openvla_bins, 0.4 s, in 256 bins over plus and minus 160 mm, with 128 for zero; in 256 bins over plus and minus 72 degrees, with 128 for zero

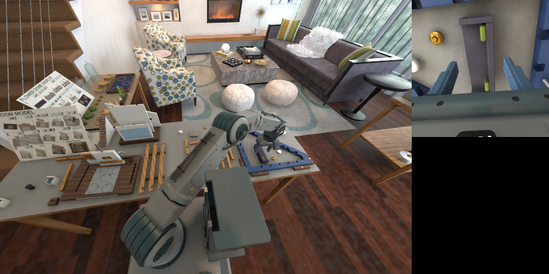R 349 83 848, 0 66 75, -99 8 -7, 69. Base. Head -97 49. Camera 740, 0 -66 -75

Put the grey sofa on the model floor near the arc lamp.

128 142 144 128 128 128 161 128 128 128 128 128
